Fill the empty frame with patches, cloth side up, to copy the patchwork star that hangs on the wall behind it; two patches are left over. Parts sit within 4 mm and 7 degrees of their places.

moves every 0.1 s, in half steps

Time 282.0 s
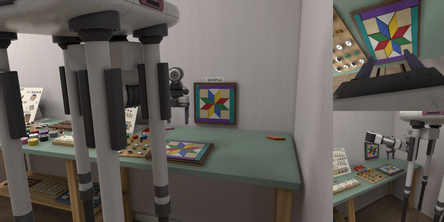C512 R512582557500600500593500463080e422515568

hold
hold
hold
hold
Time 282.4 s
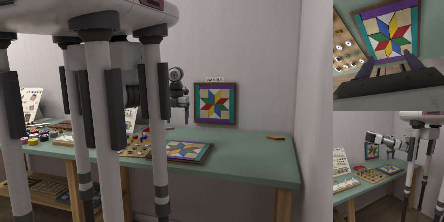C512 R512582557500600500593500463080e422515568

hold
hold
hold
hold
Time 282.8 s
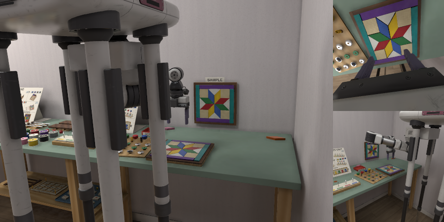C512 R512582557500600500593500463080e422515568

done
